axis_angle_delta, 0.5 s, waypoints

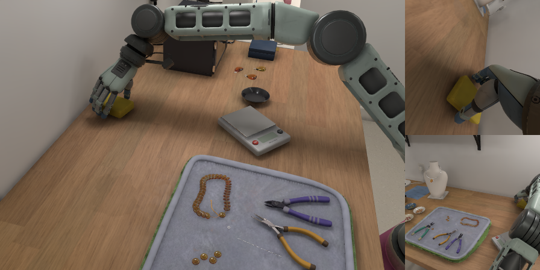R 869 498 21, 27 15 -95, -50 87 -1, 81, tips 13 -8 104, 18 86 105, 3 86 105, -10 86 103, -24 83 88. Camera 97 733 547, 66 -43 -62, -51 -86 5

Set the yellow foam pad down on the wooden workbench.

position: -0.7 -0.4 2.5; gripper: 8.0; thumb: 0.0 0.0 0.0; index: 0.0 0.0 -0.1; middle: 0.0 0.1 -0.1; ring: -0.1 0.1 -0.1; little: 0.2 0.2 -0.1
